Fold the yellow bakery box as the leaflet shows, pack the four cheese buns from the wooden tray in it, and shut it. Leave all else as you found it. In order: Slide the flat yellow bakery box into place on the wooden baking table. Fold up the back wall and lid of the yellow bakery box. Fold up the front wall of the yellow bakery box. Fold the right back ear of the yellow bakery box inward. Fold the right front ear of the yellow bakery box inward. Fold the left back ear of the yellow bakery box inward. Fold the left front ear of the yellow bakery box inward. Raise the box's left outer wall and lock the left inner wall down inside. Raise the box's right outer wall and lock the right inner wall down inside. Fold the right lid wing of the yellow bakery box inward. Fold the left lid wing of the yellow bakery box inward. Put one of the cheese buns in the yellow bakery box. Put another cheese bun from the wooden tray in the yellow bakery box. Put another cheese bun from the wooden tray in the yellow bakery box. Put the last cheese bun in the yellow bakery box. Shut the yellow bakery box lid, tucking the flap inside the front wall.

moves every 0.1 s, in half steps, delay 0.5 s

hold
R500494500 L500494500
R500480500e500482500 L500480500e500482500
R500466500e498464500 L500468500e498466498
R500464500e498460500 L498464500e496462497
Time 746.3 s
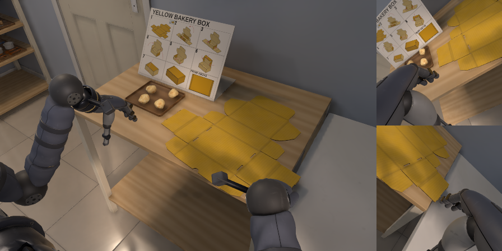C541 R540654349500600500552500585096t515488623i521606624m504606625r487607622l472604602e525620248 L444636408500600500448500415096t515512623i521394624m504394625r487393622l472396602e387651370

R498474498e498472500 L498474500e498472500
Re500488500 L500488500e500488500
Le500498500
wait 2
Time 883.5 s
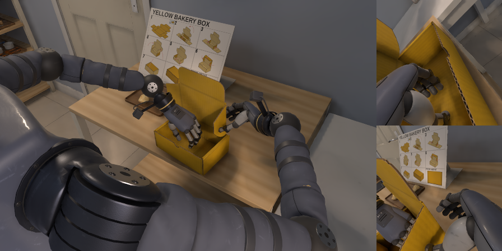C541 R521644423421556523528500596059t513510624i521583625m504585625r488584621l473585609e543616310 L489673431508599508418502558039t512479624i521425625m504426625r488425621l473422609e393599439

R496502510501508506500t502505500i500496500m500496500r500495500l500495500
R498504510501510504500t502507499i500496500m500496500r500496500l500496500
R499504508501514504500t502508498i500495499m500496499
R501504506499516504500t501509498i500495499m500496499r500497500l499497500
R501502506500514502500t501509498i500495499m500496499r500497500l499497500
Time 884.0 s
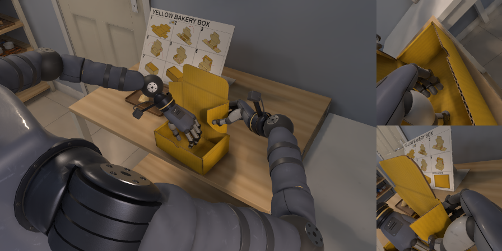C541 R516643427416547526529499596039t514523624i521574625m504579625r488576621l473578609e540620313 L489673431508599509418502558038t512479624i521425625m504426625r488425621l473422609e393599439

R503502507500514502500t501508498i500495499
R503502507500514502500t502508498i500494499m500497500r500498500l500498500e510488490
R503502507500514500500t501508498i500494499m500497500r500498500l500498500
R503502507500512500500t501508498i500494499m500497500r500498500l500498500
R501502504500506500500t501509498i500494499m500497500r500498500l500498500
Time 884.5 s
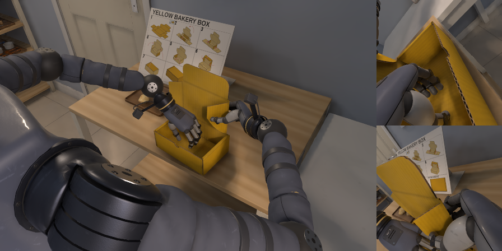C541 R515643428416543534538500593028t515528623i521569625m504573625r488570621l473572609e539621310 L489673431508599509418502558038t512479624i521425625m504426625r488425621l473422609e393599439

Rt501508498i500494499m500497500r500497500l500497500
Rt501508498i500494498m500497499r500497500l500497500
Rt501508498i500493498m500496499r500497500l500497500
hold
Ri500492498r500498500l500498500
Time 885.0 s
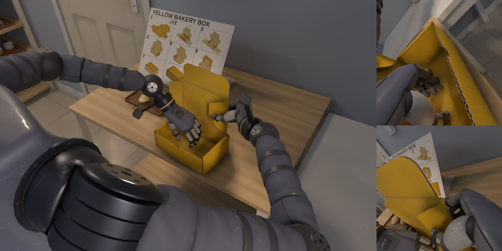C541 R515643430422542546550500586013t515537621i521562624m504567624r488566621l472568609e541619307 L489673431508599509418502558038t512478624i521424625m504426625r488425621l473422609e393599439

Rt501509497m500498500r500498500l500498500
R501502504i499491497r500498500
Rt501512496i499490497m500498500
Rt501515494i499489496l500499500
hold
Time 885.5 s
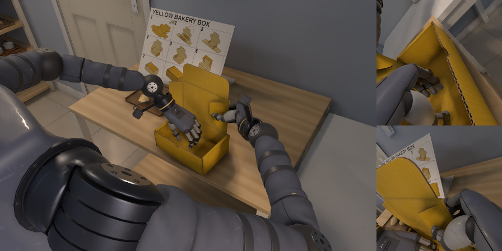C541 R516643430422542546551500586007t516540621i521561624m504562623r488562621l472564609e542619307 L489673431508599509418502558038t512479624i521425625m504426625r488425621l473422609e393599439

Rt502517493i500486495m500497499r500499500l500498500
Rm500496499
Rt502518493i499485495m500496499r500498500
Rt501514494i499489496m500497499r500499500
Rt500505499i500496499m500499500r500501500
Rt500499500i501501500m500501500r500502500l500501500
Rt500498500i500502500m500503500r500503500l500503500
Rt500497500i500504500m500504500r500504500l500505500
Rt500497500i500504500m500505500r500505500l500505500
Rt500490501i500506500m500506501r500509500l500509500
Rt500487501m500505501
Rt500487501m500504501
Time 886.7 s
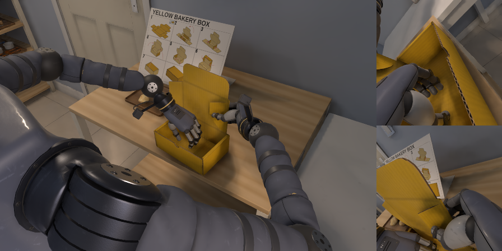C541 R516643430422542546551500586006t515539623i521561625m504559624r488559621l472560609e542618307 L489673431508599509418502558038t512479624i521425625m504426625r488425621l473422609e393599439

Rt500491501l500502500
R502502502500498500500t500491500i500504500m500505500r500504500l500504500
R502502502498490500500m500504501
R504502501496482499500t501494500i500506501m500505501r500505500l500505500
R506502499496476497500t501496500i500505501m500504501r500504500l500505500
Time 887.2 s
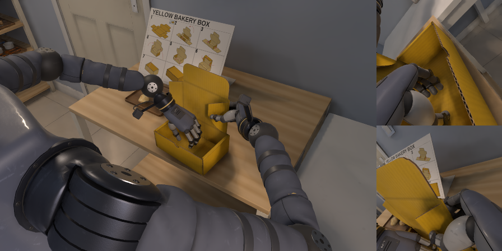C541 R515643430422542546551500586021t515530623i521567625m504566624r488567621l473569609e542619307 L489673431508599509418502558038t512479624i521425625m504426625r488425621l473422609e393599439

R506502499496474497500t501495500i500506500m500506500r500506500l500506500
R507500495496478497500t500494500i500507500m500507500r500507500l500505500
R510500491497486495500t500496500i500505500r500505500l500504500
R514502490497492493500t500496500i500506500m500506500r500506500l500506500
R516504491497494493500t499500500i500505500m500505500r500505500l500506500
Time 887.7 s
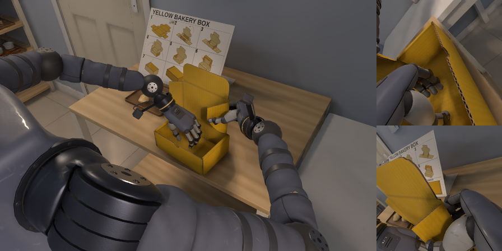C541 R516643429419543540544501590044t515514624i521573625m504573625r488574621l473575609e541619309 L489673431508599509418502558038t512479624i521425625m504426625r488425621l473422609e393599439

R525506486496498489500i500505500m500505500r500505500l501502501
R539506476494502485500t500501500 L494518501t503502501m500499501
R558506459497502483500t500501500l500501500 L492492501t503505501i500496501m500496501r500497500l500497501
R568506449499500484500t500506500i500496500m500495500r500495500l499498500 L488460498t503512501i500492501m500491501r500491500l500493501
R545500451501492480500e517476462 L482420497500506500500t501514500i500490500m500488500r500488500l500492500
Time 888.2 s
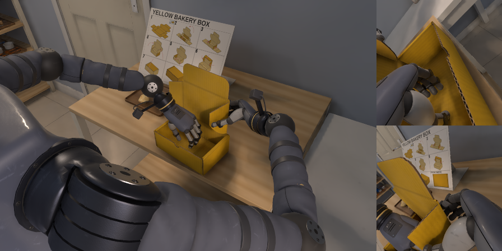C541 R517643426415547524529502596061t515506624i521582626m504582626r488582621l473584609e541618313 L489673431508599509418502558038t512479624i521424625m504426625r488425621l473422609e393599439

R513496460507484473500t500505500i500496500m500495500r500495500l499497500 L470404499500510502500l500492499
R493496470507480471500i500499500m500499500l500497499 L454416508493500503500e453452514
R485498479507480471500t501509499i499495499m500497499 L446436521487486506500l500497499
R485498483509480471500t500502500i500499500m500499499r500499500 L448460530483474507500
R485498481509480471500t500507500i500495500m500497500 L455480529483470505500
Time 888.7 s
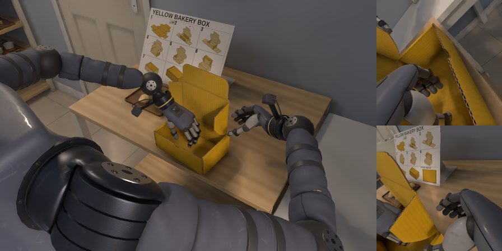C541 R528645419422558522529502596065t515507624i521587626m504587626r488587621l473587610e545614305 L487672432507599508418500558044t515482625i521422626m504423626r488423621l473420610e391596440

R485498479507480471500t500496500i500500501m500501500 L457490529483468505500
R483498479507480471500m500501500 L457492529483468507500
R481498479509480471500i500502500m500501500 L457492529483468507500
R483498479509480471500 L458492531483468507500e458486495
R483500479509480473500 L459490536483468507500
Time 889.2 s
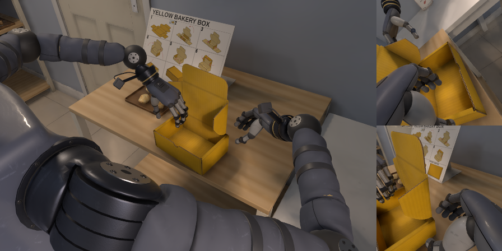C541 R531644409436575516512490599049t515516624i521580625m504580625r488581621l473582609e547610299 L477650434504600503416502555066t515494625i521413625m504413625r488412621l473410609e378585443

R484500477509480473500 L463490540483470505500
R484500477507480471500 L467488551481472505500
R483500479507482471500 L473486562477472504500
R483500479509482471500 L489482577473474502500
R484500477509480471500 L504482584472478499500
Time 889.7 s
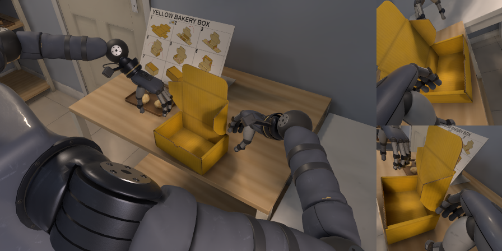C541 R527645403460591512487481597052t515513624i521580626m504580625r488581621l473582609e549607295 L463647442500599484403503523066t515494625i521413625m504413625r488412621l473410609e365583442

R486500477507480471500 L523488577472478497500e555508509
R485502479507480473500 L540494566474476498500
R483502479507480473500 L554500554474476496500
R479502478509480471500 L562508541477474494500
R477502482509480471500 L567512536478472496500
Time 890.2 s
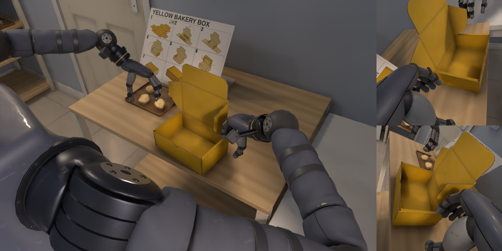C541 R523645397481597514466480592052t515513624i521580626m504580625r488581621l473582609e550604290 L455643455502594467400501497066t515494625i521413625m504413625r488412621l473410609e361584441

R471504489507480471500 L565512533478472496500
R462506500507482471500 L558510528481476495500
R449506514509482473500 L545510520487482496500
R435506536505486481500 L524506512492490499500
R423506558502492488500 L505502505498496500500
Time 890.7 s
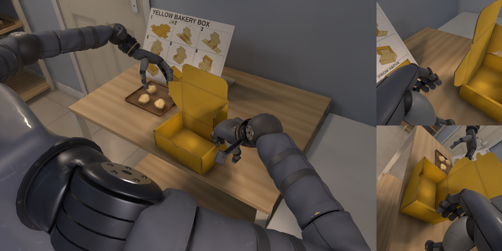C541 R520645392506598520444486582052t515513624i521580626m504580625r488581621l473582609e550602286 L466641473515582444403501475066t515494625i521413625m504413625r488412621l473410609e380589443

R421508570501496494500e474546603
R428508575
R453510583
R481516590
R503518580
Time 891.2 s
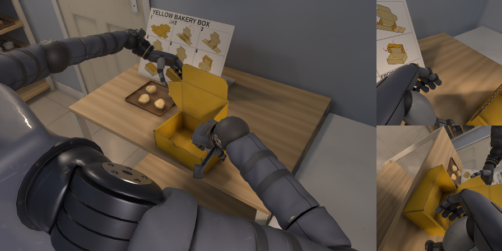C541 R510646392527591531428498570052t515513624i521580626m504580625r488581621l473582609e549607293 L482643480531570436411498455066t515494625i521413625m504413625r488412621l473410609e400593440

R514514561
R513506533
R505502509
hold
hold
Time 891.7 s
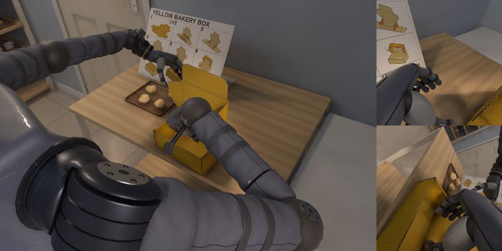C541 R493649416530590532427501568052t515513624i521580626m504580625r488581621l473582609e540617320 L482643480531570436411498454066t515494625i521413625m504413625r488412621l473410609e399593440

hold
hold
R500498498
R499498496
hold
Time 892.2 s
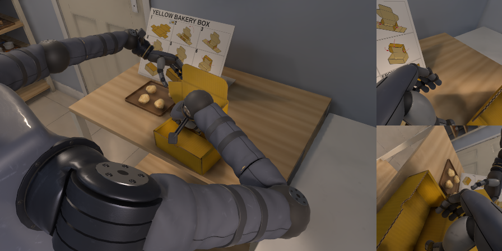C541 R495651425530590532426500568052t515513624i521580626m504580625r488581621l473582609e538617326 L482643480531570436411498454066t515494625i521413625m504413625r488412621l473410609e399593440

hold
hold
R503522505 L517506483
R509546508 L535512463498500502500
R509560508 L540516458
R509562510 L535514463498500502500
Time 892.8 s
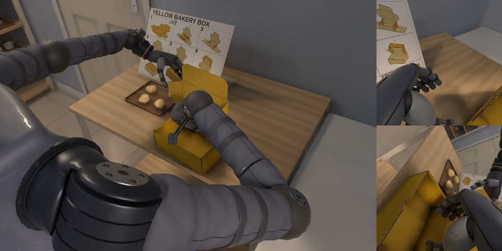C541 R495651424530590532427500568052t515513624i521580626m504580625r488581621l473582609e538617326 L482643480531570436411498454066t515494625i521413625m504413625r488412621l473410609e399593440

R505558505 L520508477
R502550502
R498544500
R498538500
R498534498
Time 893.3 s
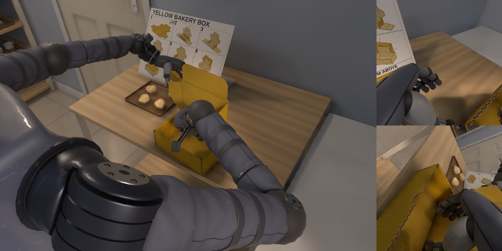C541 R496661426530590532427500568052t515513624i521580626m504580625r488581621l473582609e536619325 L489646473530570435411496455066t515494625i521413625m504413625r488412621l473410609e398595439

R503532496
R505532497
Rt500500501i502504501
hold
Ri503505501
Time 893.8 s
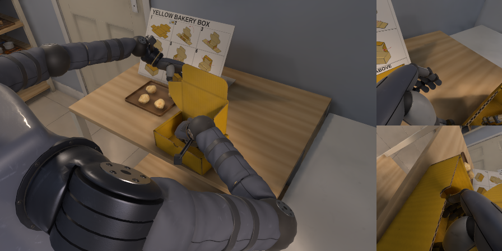C541 R496673427529590533426499568051t515513624i520578625m504580625r488581621l473582609e533624324 L490646471530569435411496455066t515494625i521413625m504413625r488412621l473410609e399596439

Rt501501500i503506501
Rt502501500
Ri504507501 L503504507
L505506509
Ri504507501
Ri505508501
Rt502500500
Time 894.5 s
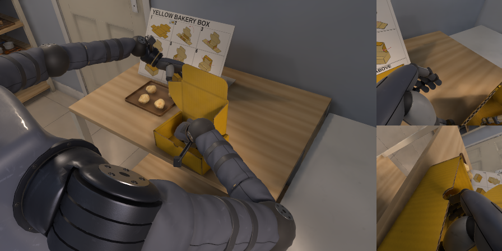C541 R496673427529589535426497568051t514513624i519577625m504580625r488581621l473582609e532625323 L490646471530569435411496455066t515494625i521413625m504413625r488412621l473410609e399596439

hold
Ri505509501 L500504502
Ri505509502 L486502485500500498500
L475498469501500494500e419502513
Rt501500501i505510502 L473498459499500492500e417498510
L479500454495500493500t501499500i500501500m500501500l500501500
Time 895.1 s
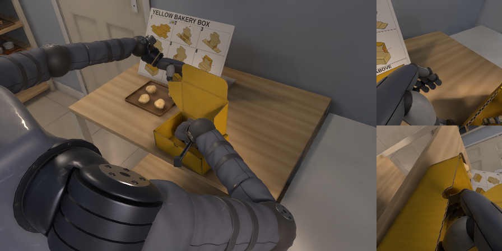C541 R496673427529589535426497568050t515514624i520578625m504580625r488581621l473582609e532625323 L490646471530569435411496455066t515494625i521413625m504413625r488412621l473410609e400596439

L493500456489502496500t502502500i501500500
Ri505512500 L508498463482504497500t503501500r500501500
Rt500500499i505513500 L516498468480504497500t503503500i500501500
L521500473480504497500t503498500i500505500m500505500r500505500l500505501
L522500477480504497500t503497500
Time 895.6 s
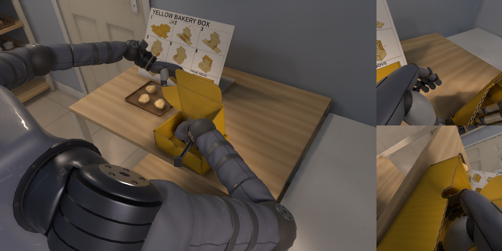C541 R496673427528589535426497568050t516513625i521577626m504580625r488581621l473582609e533625323 L485645463534569435411501454064t513491624i521413625m504413625r488412621l473410609e386596441

Rt499499500i505513500 L522500479483502495500t503495500i500502500m500501500r500505500l500505500e518526489
L519500485485500495500t503484499i499506500m500503499r500505500l500505500
Ri505513500 L518500489487498496500t503483498i499507499m500504499
Ri505513500 L515500494490496496500t503493500i500503500m500502500r500503500
L513502496494496497500t502497500i500503500m500504500r500506500l499506500
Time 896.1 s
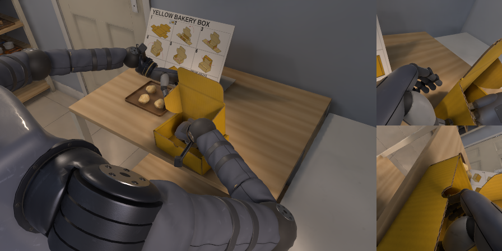C541 R496673427528589535426497568050t516514624i521578626m504580625r488581621l473582609e533625323 L488644453533556424409497458060t512491624i521416626m504416626r488415621l473414609e384599440

Ri505514500 L511504498496494497500t502498500m500504500r500506500
L510504500494492499500i500503500r500505500
Ri505513501 L508504503494490499500t501495500i500503500m500503500r500503500l500503500
L506504503496486497500t501493500i500504500m500503500r500503500
Ri505514501 L505504505498484498500t501492499i500504499m500504500l500503500
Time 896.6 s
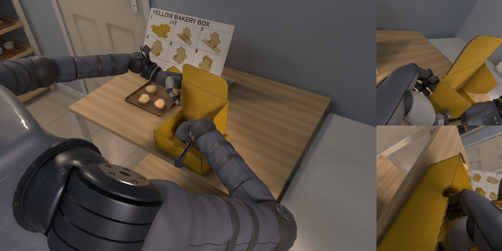C541 R496673427528589535426496568051t515513624i521579625m504580625r488581621l473582609e533624323 L491642449536546419409496458041t513478623i521423625m504420625r488421621l473419609e387604438

Rt501499501 L505504507498484500500t501491498i500505499m500504499r500503500l500503500
Rt501500500 L505504505498486500500t501491498i500505499m500504499r500503500l500504500
L505506505498486500500t502491499i500505500m500504500r500503500
L505504505500486502500t502492498i500504499m500503500r500503500l500502500
L505504505500490502500t502491498i500505499m500504500r500503500l500503500
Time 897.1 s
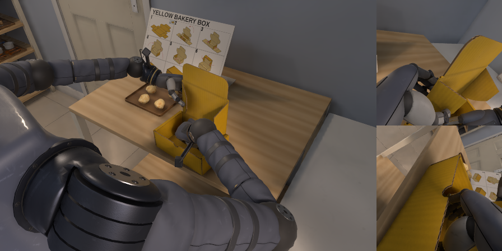C541 R496673427528589535427497568051t515514624i521580625m504580625r488581621l473582609e533624323 L494642447543542420413496451035t514476624i521427625m504425625r488428621l472426609e384606437

L503502507500494500500t501491498i500506499m500504500r500503500l500503500
Lt501491498l500503500
Lt501491498i500506499m500504500r500503500l500503500
L501504506498500500500t501491497i500508498m500504499r500504500l500503500
Lt501491497i500508498m500505499l500503500
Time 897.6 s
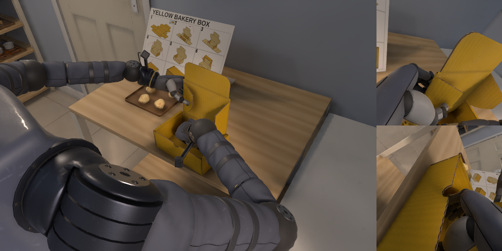C541 R496673427528589535426496568051t515514624i521580625m504580625r488581621l473582609e533624323 L495642448555542427421496438018t515466622i521434624m504432624r488433621l472431609e379606437

Lt501490496i500509497m500504499r500503500l500503500
Lt501488495i500510497m500504499
Lt501487495i499511497r500502500l500502500
Lt501486494m500504499
Lt501484493i499512496m500504499r500502500l500502500
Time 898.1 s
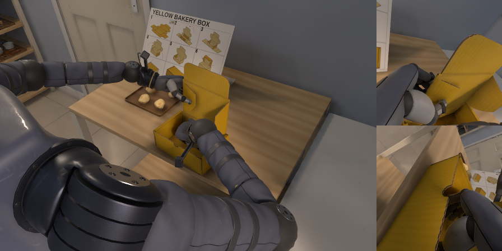C541 R496673427528589535426496568051t515514624i521580625m504580625r488581621l473582609e533624323 L495642448556542428423496437007t516459621i521438624m504438624r488438622l472436609e378606437

Ri506515500 Lt501482492i500513495m500505498
Ri506515501 Li500514495r500502500l500502500
Lm501505498r500504499
hold
Lt501481492
Ri505515499
L501506506
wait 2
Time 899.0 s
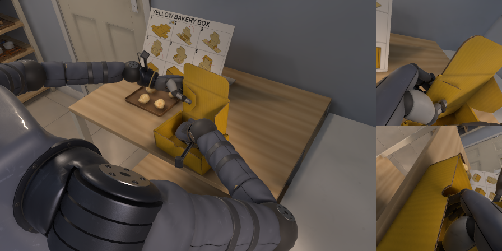C541 R496673426528589536426496568051t515514624i521580626m504580625r488581621l473582609e533624323 L495642448556541428423496437004t516459622i521440624m504441624r488443622l473441609e378606437

Lt501486495i499510497m500504499
Rt499500500 Lt500496499i500503500m500501500r500501500
Lt500501500i500499500m500499500r500499500l500499500
Lt500502500i500498500m500498500r500497500l500497500
L503506505t500503499i500497499m500496499r500496500l500496500
Ri505515500 Lt499505500i500495500m500495500r500494500l500494500
Lt499512501i500493501m500493501r500491500l500491500
Lt499513501r500492500l500491500
Lt499512501m500496501
Lt500508501
L501504506500502500500t500508501i500496500m500496500r500496500l500496500
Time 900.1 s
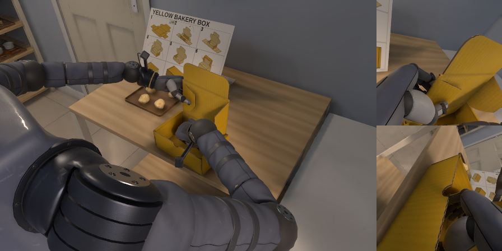C541 R496673426528589535426496568051t515514624i521580625m504580625r488581621l473582609e533624323 L495643448556541428423496437010t516463623i521438625m504438624r487440622l473439609e378606437

L499504506500510500500
L497504506502520502500t501506500i500495500m500495500r500494500l500495500
L495504507502526502500i500496499m500495500l500496500
L494502509502528502500t501505499i500495499m500494500r500495500l500494500
L492504511504520503500t500504499i500495500m500494500r500495500l500494500
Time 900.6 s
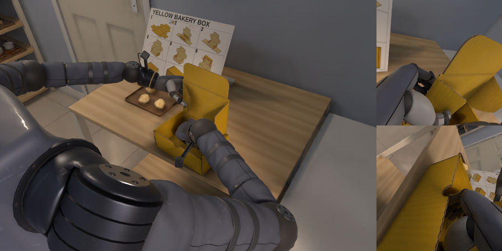C541 R496673426528589535426496568051t515514624i521580625m504580625r488581621l473582609e533624322 L495643448556541428423496437034t514480624i521431626m504431625r487431622l473428609e379606437

L490504512504514503500t500505499i500494500m500494500r500494500l500494500
L485504514504510503500t500504500i500493500m500494500r500493500
L485506518506504503500t500501501i500494500m500495500r500494500l500495500
L479508527511500506500i500495500m500496500r500495500l500498500
R498524498 L471508538513500506500l500497500
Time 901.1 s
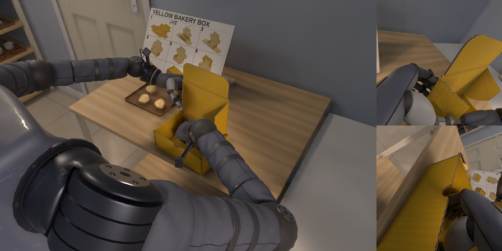C541 R496673426528589535426496568051t515514624i521580625m504580625r488581621l473582609e533624322 L494643448544543421413496450049t515488624i521425625m504424625r487424622l473422609e386606437

R498498498 L454506555513500506500
R496462499t500495500i505520498m500505500r500505500l500505500 L442508565515500505500i500501500r500503500l500502500
R492422499t500486500i503520496m500514500r500513500l500513498 L448504554524504502500t500493500i500505500m500502500
R488400488t500485500i497505499m500515500r500515500l500513497 L461500536531508497500t500496500i500503500m500503500e481482507
R482410462i495496501 L478498521533510495500t500492500i500504500
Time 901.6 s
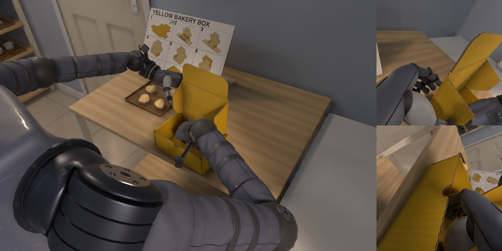C541 R496673426528589536426496568051t515514624i521580625m504580625r488581621l473582609e533624322 L489643451534549420409496459064t515494624i521415625m504415625r487415622l473413610e386604438

R482430438500502500500i496491502 L489502514533512495500t500501500i500500501
R491454419 L494504511533512495500
R509476408 L492502513533512495500i500499500
R537486413 L488502512533512495500
R562492419 L488502512534512494500
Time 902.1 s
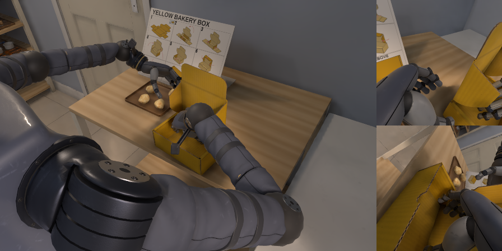C541 R495659425530590533426500568082t514502624i525605623m504592625r488592622l473594607e536620324 L476645466531566431408502461058t515489625i521417625m504416625r487416622l473415610e381600440

R576494426499504504500 L488504512532512493500
R576494432499508508500 L490504512531512495500
R568496447498518514500 L490506510533510495500
R557496465499526520500 L488506512534510494500e478496500
R542498481498528522500 L487504514534512494500
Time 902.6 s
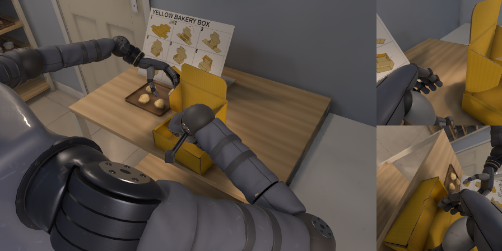C541 R496646404530590533427500568084t514498624i521596625m504596625r488597622l473597606e544615308 L473646471527584452405517475058t515490625i521417626m504417625r487416622l473414609e377598440

R532498491498528522500 L488504512533512495500
R525500498498530522500 L488506512533512495500
R518500503498530522500 L490506512533512495500
R515500505498528522500 L488508512531512495500
R517500505499528520500 L488506512532512493500
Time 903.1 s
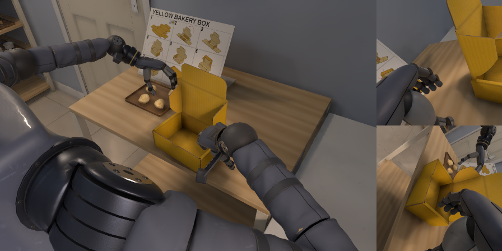C541 R515645387524593529437493577084t514498624i521596625m504596625r488597622l473597606e549602282 L470648475528593478404527492058t515490625i521417625m504417625r487416622l473414609e371598440

R517500505499530520500e499500494 L488506512534510494500
R515500505500530522500e499498496 L488510512533510495500
R513500504500528522500 L488518512533512495500
R515502505498528522500 L490528512529512495500
R515502505498528522500 L492544509519506497500
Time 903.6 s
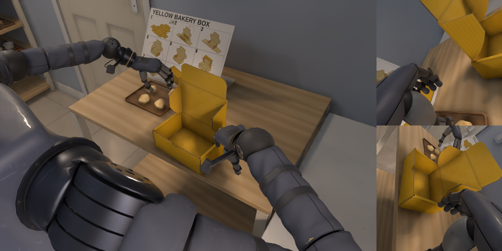C541 R521645386512597523460484590084t514498624i521596625m504596625r488597622l473597606e549601278 L467649479531595502405531511058t515490625i521417625m504417625r487416622l473414609e366599438

R515500505500528522500 L498554502506502499500e508524491
R515500505500528522500 L500534498
R516500503498530522500 L500510500
R514502502498530522500
R513502504499528520500
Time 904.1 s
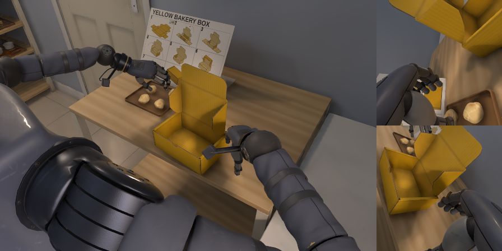C541 R525645388495598520494479598084t514498624i521596625m504596625r488597622l473597606e548601276 L464653484538587530410528533058t515490625i521417625m504417625r487416622l473414609e361603436

R513500504499528520500
R514500502500528522500
R514500502500528522500
R514502502498528522500
R513502504498530522500
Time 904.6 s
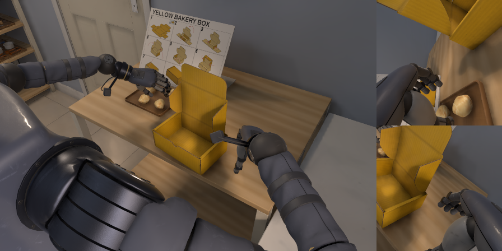C541 R528645389482596523523482596084t514498624i521596625m504596625r488597622l473597606e547603275 L463660485539586532410528535058t515490625i521417625m504417625r487416622l473414609e362607435

R513502504499528520500
R512500502499524518500
R508500501500518514500
R504502501
R500502500500502502500
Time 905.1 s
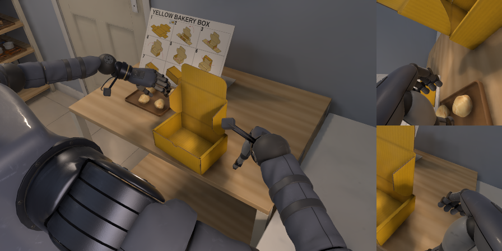C541 R532645390469590529551490585084t514498624i521596625m504596625r488597622l473597606e545606275 L463660485539586532410528534058t515490625i521417625m504417625r487416622l473414609e362607435

hold
hold
R500498500
hold
L500498498
